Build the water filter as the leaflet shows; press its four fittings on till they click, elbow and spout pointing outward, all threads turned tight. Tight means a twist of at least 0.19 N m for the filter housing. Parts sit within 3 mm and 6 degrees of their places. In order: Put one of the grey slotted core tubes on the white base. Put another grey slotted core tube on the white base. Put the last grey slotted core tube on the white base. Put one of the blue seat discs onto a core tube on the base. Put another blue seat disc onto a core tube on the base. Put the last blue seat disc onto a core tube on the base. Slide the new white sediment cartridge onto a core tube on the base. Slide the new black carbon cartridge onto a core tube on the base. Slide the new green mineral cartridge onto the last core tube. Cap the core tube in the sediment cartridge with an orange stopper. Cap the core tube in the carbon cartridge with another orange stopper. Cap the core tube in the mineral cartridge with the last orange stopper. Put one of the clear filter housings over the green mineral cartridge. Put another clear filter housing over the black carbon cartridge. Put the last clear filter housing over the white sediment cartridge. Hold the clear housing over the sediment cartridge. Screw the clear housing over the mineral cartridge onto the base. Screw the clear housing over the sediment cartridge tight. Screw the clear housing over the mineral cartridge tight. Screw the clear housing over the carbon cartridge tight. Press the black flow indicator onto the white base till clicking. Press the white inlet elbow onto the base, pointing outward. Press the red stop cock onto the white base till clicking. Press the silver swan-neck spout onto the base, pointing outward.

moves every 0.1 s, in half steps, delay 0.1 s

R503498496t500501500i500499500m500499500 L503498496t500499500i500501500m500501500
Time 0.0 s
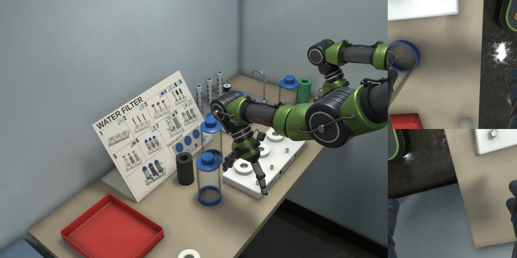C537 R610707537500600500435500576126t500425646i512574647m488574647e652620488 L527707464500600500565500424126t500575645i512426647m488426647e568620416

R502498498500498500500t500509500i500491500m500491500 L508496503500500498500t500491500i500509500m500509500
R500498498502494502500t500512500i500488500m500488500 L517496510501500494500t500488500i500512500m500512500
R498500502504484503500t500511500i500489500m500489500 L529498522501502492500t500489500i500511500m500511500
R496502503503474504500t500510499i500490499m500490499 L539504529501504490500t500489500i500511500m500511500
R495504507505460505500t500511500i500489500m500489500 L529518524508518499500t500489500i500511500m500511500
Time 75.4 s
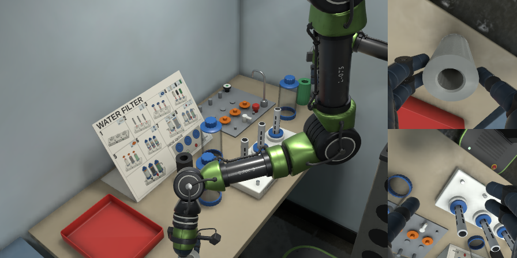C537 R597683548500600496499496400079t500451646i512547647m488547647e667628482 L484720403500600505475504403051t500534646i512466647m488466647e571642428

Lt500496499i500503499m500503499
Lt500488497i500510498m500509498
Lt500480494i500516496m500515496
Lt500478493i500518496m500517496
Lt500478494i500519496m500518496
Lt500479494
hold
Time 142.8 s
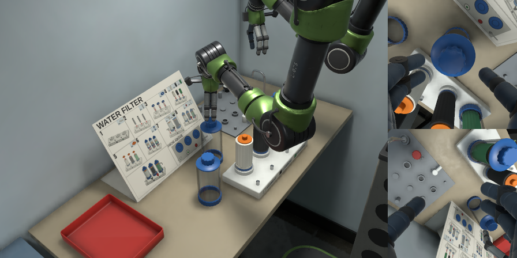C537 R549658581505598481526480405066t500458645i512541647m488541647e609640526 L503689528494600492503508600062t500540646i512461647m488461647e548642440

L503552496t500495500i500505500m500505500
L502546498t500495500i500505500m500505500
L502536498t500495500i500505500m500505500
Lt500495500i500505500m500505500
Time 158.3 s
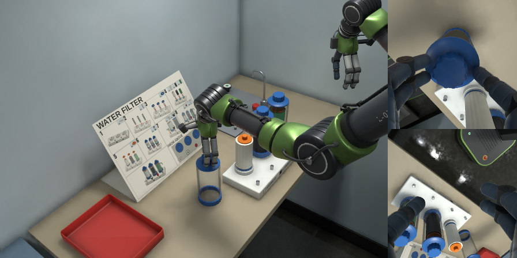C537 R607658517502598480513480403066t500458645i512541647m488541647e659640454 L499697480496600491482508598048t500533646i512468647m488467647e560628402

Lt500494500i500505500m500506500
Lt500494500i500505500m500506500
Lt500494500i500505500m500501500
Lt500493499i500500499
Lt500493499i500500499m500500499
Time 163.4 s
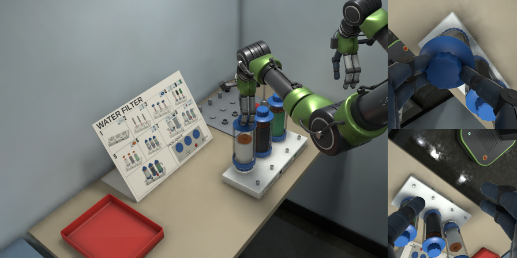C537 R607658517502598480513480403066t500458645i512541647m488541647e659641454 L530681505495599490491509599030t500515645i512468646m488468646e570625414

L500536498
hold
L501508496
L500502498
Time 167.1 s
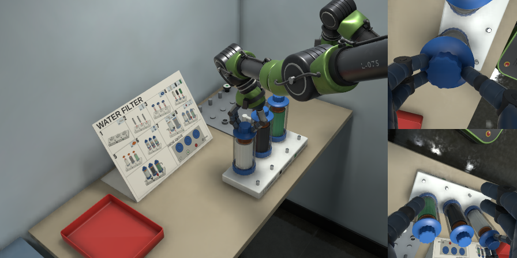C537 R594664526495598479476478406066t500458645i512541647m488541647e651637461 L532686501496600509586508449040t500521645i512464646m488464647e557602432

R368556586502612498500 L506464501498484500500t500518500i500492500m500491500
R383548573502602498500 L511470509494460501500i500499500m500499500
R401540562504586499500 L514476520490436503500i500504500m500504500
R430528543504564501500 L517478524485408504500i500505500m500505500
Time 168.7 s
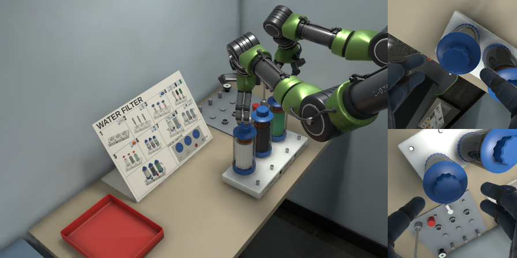C537 R565677545482598491413480454066t500458645i512541647m488541647e623614483 L530677503496598480523520595067t500542645i512459647m488459647e566619419

hold
hold
L500498498
hold
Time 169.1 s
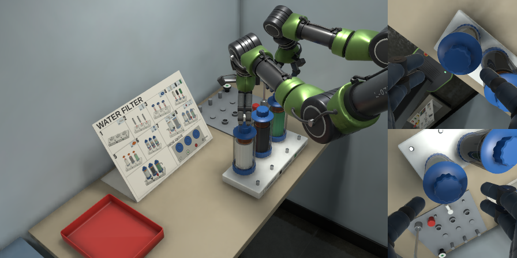C537 R565677545483598491413480454066t500458645i512541647m488541647e624614483 L530677503497598480515520597067t500542645i512459647m488459647e566620419

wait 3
L501498496
R503498496
L501498496
hold
hold
R501510496t500505500i500495500m500495500 L503510496t500495500i500505500m500505500
R501524496 L503524496
R503538496t500505500i500495500m500495500 L503540496t500495500i500505500m500505500
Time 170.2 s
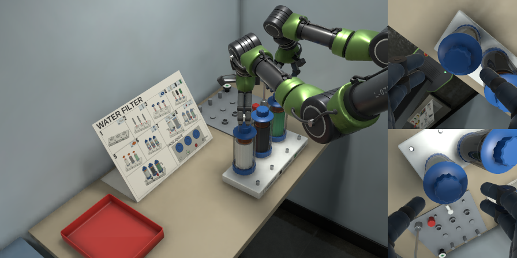C537 R565677545482598491413480454064t500459645i512540647m488540647e624614483 L530677503497598480515520597065t500542645i512459647m488460647e566620418

R503544496t500505500i500495500m500495500 L503546496t500495500i500505500m500505500
R503538496t500505500i500495500m500495500 L503542496t500495500i500505500m500505500
R503530496t500505500i500495500m500495500 L503532496t500495500i500505500m500505500
Rt500505500i500494500m500494500 L502518498t500495500i500505500m500505500
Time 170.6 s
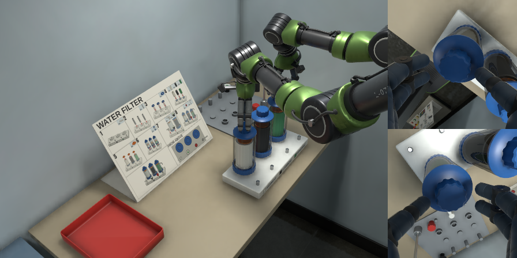C537 R565683544483598490413480454052t500466645i512534647m488534647e623614484 L530684503497598480515521597052t500535645i512466647m488466647e566620419

R503508496t500505500i500494500m500494500 Lt500495500i500505500m500505500
Rt500505500i500494500m500494500 Lt500495500i500505500m500505500
Rt500505500i500494500m500494500 Lt500495500i500505500m500505500
Rt500505500i500494500m500494500 Li500505500m500505500
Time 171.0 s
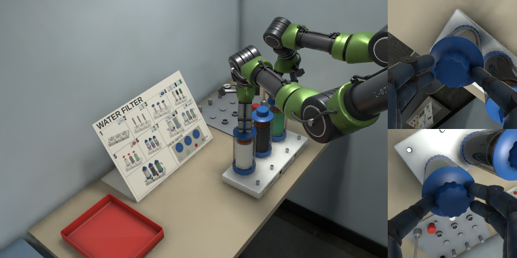C537 R565686544483598491413480454040t500471646i512528647m488528647e623614484 L530686503497598480515520597042t500530645i512471647m488471647e566620419

Rt500505500i500494500m500499500 Lt500495500i500505500m500505500
Rt500502500i500499499 Lt500495500i500501500m500501500
Rt500508498i500493498m500492498
Rt500516494i500487495m500485495 Lt500494499
Rt500522491i500482494m500481494 Lt500493499
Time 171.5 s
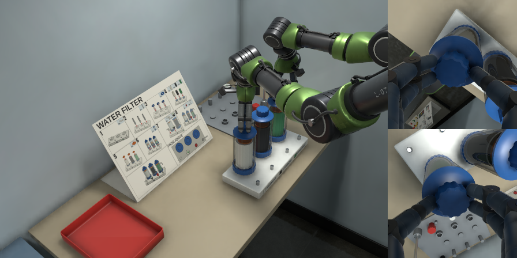C537 R565686544483598491413480454034t500474646i512524647m488526647e623614484 L530686503497598480515520597038t500529646i512474647m488474647e566620419

hold
Lt500498499i500502499m500502499
R501496496500504502500m500481494 L501502492500502500500t500490497i500508498m500508498
R501496496500514500500 L501502494500514500500t500482494i500514496m500515496
R501496496500532500500 L501500494500530500500t500478492i500518495m500518495
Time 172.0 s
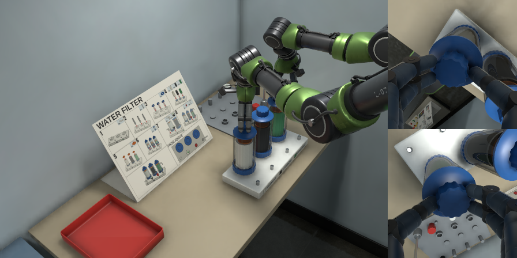C537 R565686544482598491413480454031t500476645i512523646m488525647e623614484 L530686503497598480515520597036t500527645i512474647m488474647e566620418

R501496494500562500500 L503500494498560500500m500516495
R501496494500592500500 L503498494500586500500t500479493m500516495
R501498494500614500500 L503498494500610500500i500516495
R501498492500628500500 L503500492500624500500
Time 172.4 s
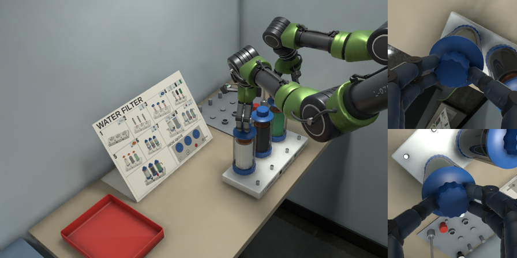C537 R565686544480598496404480479031t500475645i512523646m488524647e622612485 L531686503492598481539520590032t500525645i512476646m488477646e566619419

R501498492500634500500 L503500492500630500500
R501498494498636500500 L503498492500634498500
R501498494498638500500 L501498492500634498500
R499498494498638500500 L501498492498634498500
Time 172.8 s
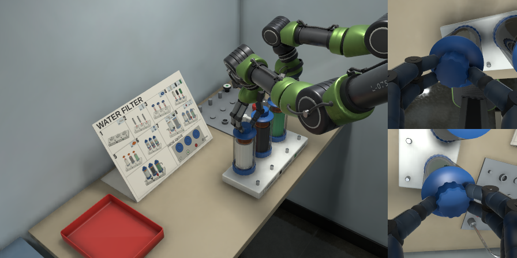C537 R565686544482598510413479545031t500475645i512523646m488524647e621609488 L531686503482598491586521546031t500525645i512476646m488477646e564616422

R499498494498638500500 L501498492498634500500
R499498496498638500500 L499498492498634500500
R499498496498638502500 L499498492498634500500
R499498496500638502500 L499498492498634500500
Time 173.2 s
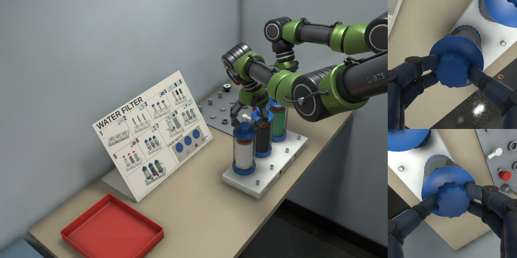C537 R564686544493598519465480592031t500475645i512523646m488524647e622608489 L531687502480598505595520478031t500525645i512476646m488477646e562611427

R499498496500638502500 L499498492498632500500
R498498498500638502500 L497498492500634500500
R498498498500638502500 L497498494500634500500
R500498498500638502500 L497498494500634500500
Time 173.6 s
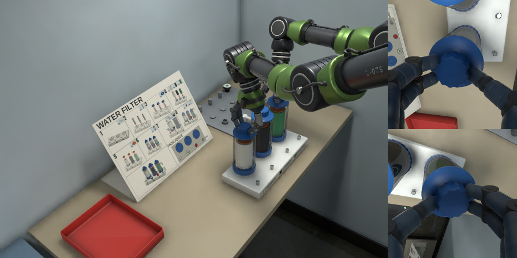C537 R564686544508598519536479591031t500475645i512523646m488524647e625613488 L530687502489598516557520420031t500525645i512476646m488477646e562607430

R500498498500638502500 L497498494500634502500
R500498498500638502500 L497498496500634502500
R502498498500638502500 L499498496500634502500
R502498498500638500500 L499498496500634502500
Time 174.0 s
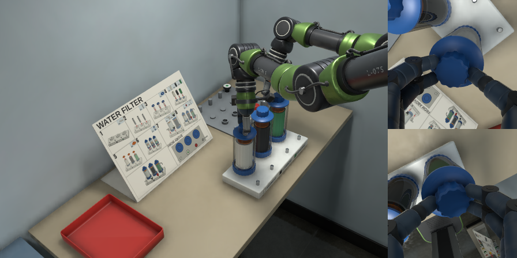C537 R564686544518598508588480543031t500475645i512523646m488524647e629617485 L530687502503598520491520403031t500525645i512476646m488477646e564609430

R502498498502634500500 L498498498500634502500
R502498498502628500500 L498498498500634502500
R502498498502604500500 L498498498500634500500
R501498496502578502500 L500498498500634500500
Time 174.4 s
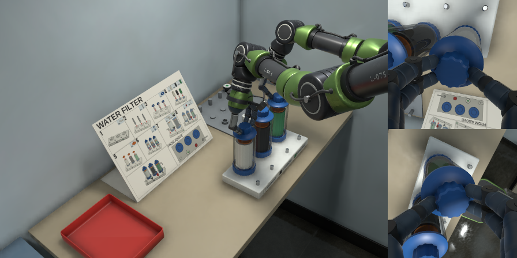C537 R564687545520598494594479474031t500475645i512522646m488524647e631620481 L530687502515598514429520433031t500525645i512476646m488477646e567613427

R501498496502546500500 L500498498500634500500
R501498496502524500500 L502498498502634500500
L502498498502634500500
L502498498502632500500
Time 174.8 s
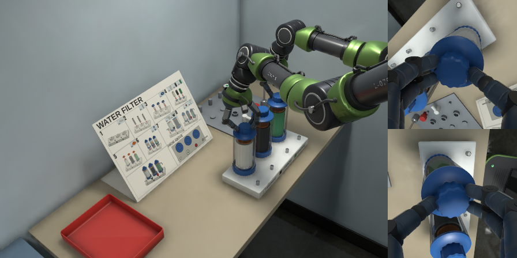C537 R564687545516598488580480444031t500475645i512523646m488524647e631621480 L530687503521598500402521497031t500525645i512476646m488477646e568617423

L502498498502628500500
L502498498502622500500
L503498496502600498500
L503498496502574498500
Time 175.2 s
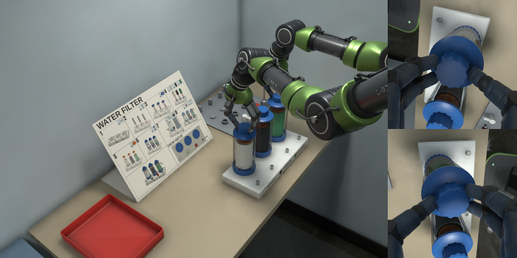C537 R564687545516598488579480443031t500475645i512523646m488524647e631621480 L530687503515598487423520560031t500525645i512476646m488477646e569620420

L501498496502544498500
hold
hold
hold
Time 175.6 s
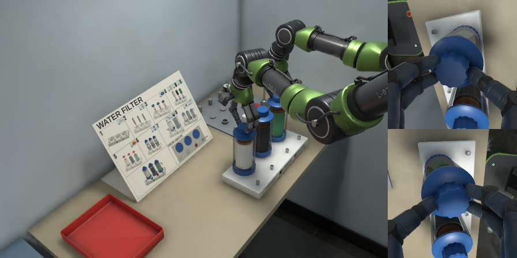C537 R564687545516598488579480443031t500475645i512523646m488524647e631621480 L530687503510598483446520582031t500525645i512476646m488477646e568621418

hold
hold
R499496494500498500500t500511497i500492498m500491498 L499496494500498498500t500490497i500509498m500509498
R499496494500494500500t500499500i500499500m500499500 L499496494500496498500t500501500i500501500m500501500
R499492494500492500500t500499500i500501500m500501500 L499494494500492498500t500501500i500499500m500499500
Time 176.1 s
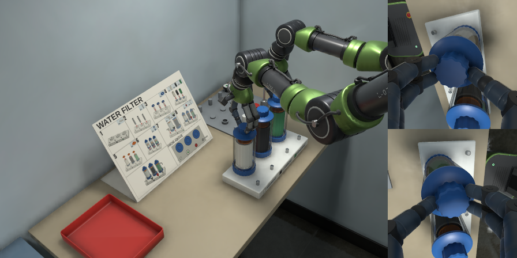C537 R564687545516598488580480443032t500474645i512523646m488524647e631621480 L530687503510598483447520583032t500525645i512476647m488476647e568621418

R499490494502492498500t500498500i500503500m500503500 L501492494500490498500t500502500i500497500m500497500
R501490496502490498500t500497500i500504500m500504500 L501490496500490498500t500503500i500496500m500497500
R501490496502488498500t500492500i500509500m500509500 L501490496500488500500t500508500i500492499m500491499
R503494496500474500500t500492501i500511500m500509500 L501492496498474500500t500510501i500491500m500490500
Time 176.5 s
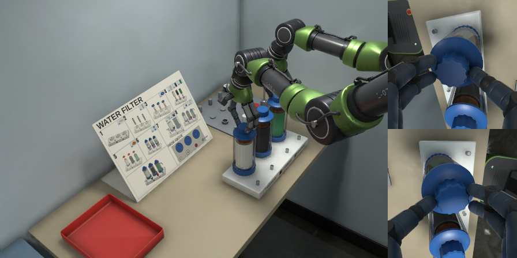C537 R563686544516598489582480446039t500471645i512527647m488527647e631621480 L530686503512598484444520580039t500529645i512472647m488473647e568621418

R503496496500454500500i500508500 L503494496498454500500t500507501m500493500
R503496496500424500500 L503496496500422500500t500503500
R503498496500400500500 L501498494500396500500m500499500
R501498494500382500500t500499500 L499498494500378500500
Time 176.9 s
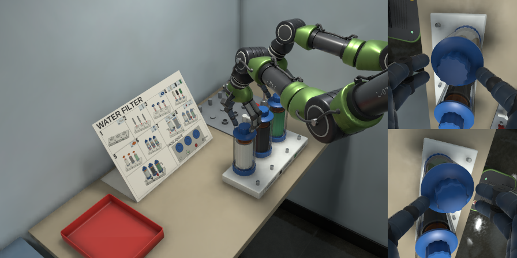C537 R564685544519598494593480470054t500464646i512536647m488535647e631621481 L530685503516598487424521562055t500537645i512465647m488465647e568621419

R499498494500372502500 L497498494500370502500
R499496494500368502500 L497498494500368502500
R501496494500368502500 L499498494500366502500
R503496494500368502500 L501498494500366502500
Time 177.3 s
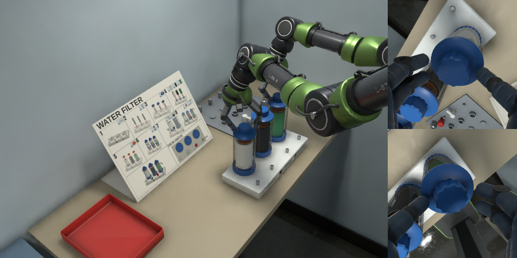C537 R564685544519598507591479535055t500463646i512536647m488535647e630619483 L530686502521598500402521500055t500537645i512464647m488465647e569618422

R503496494500368502500 L501496494500366502500
R503498494498368500500 L501498492498366502500
R503498494498368500500 L503496492498366500500
R503498494498368500500 L503498492498366500500
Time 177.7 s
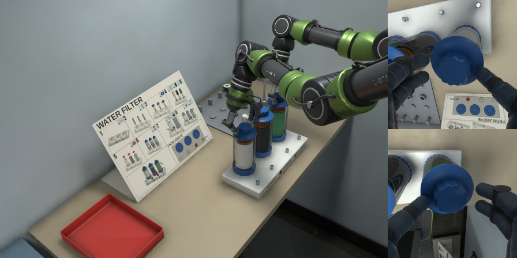C537 R564685544509598518546479586055t500463646i512536647m488535647e627615486 L530686502515598514427520435055t500537645i512464647m488464647e567614426

R505496495498368500500 L503496494498366500500
R505496495498368500500 L503496494498366500500
R505496495500368500500 L505496495498366500500
R507496495500368500500 L505496493498366500500
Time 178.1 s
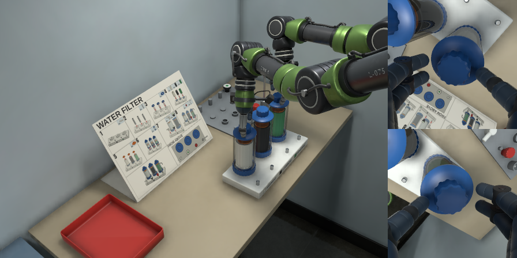C537 R564685544495598520479480596055t500463646i512536647m488535647e624610489 L530686502503598520488520403055t500537645i512464647m488464647e565609429

R506496497500368500500 L505498493498366500500
R506496497500368498500 L505496495498364500500
R504496499500368498500 L504496497500364500500
R504498499500368498500 L504496497500364500500
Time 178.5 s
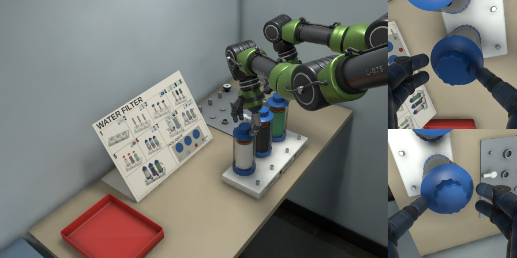C537 R565685544483598512422479559055t500463646i512536647m488535647e622609488 L530686502488598516555520419055t500537645i512464647m488464647e563607430

R504498499500368498500 L504498497500366498500
R504498499500368498500 L504498499500366498500
R502496498500366498500 L504498499500366498500
R502498500502366498500 L504498499500366498500
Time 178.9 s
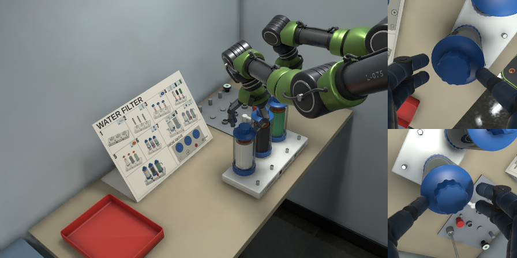C537 R564685545479598498402479493055t500463646i512536647m488535647e622610486 L530685503480598505595520476055t500537645i512464647m488464647e562610427

R502502500502368498500 L502498498500366498500
R502504500502376500500 L502496500502366500500
R502506500502386500500 L500498500502366500500
R500504500502410500500 L500500500502366500500
